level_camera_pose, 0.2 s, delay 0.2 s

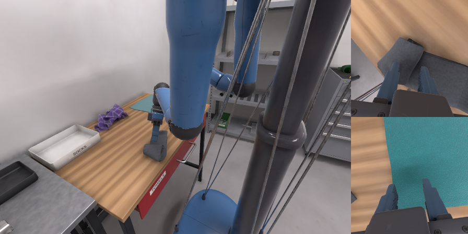R -5 379 912, -30 94 16, 47 0 88, 44. L -116 457 598, -20 89 -41, -8 40 91, 34. Base. Camera 1361, -2 50 86, 100 4 0
R499595478470594516547500588044 L471614399480589459492540591034 B500500500

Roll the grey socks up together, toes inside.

R499595478470594516548500588044 L472609392482597485497514599061
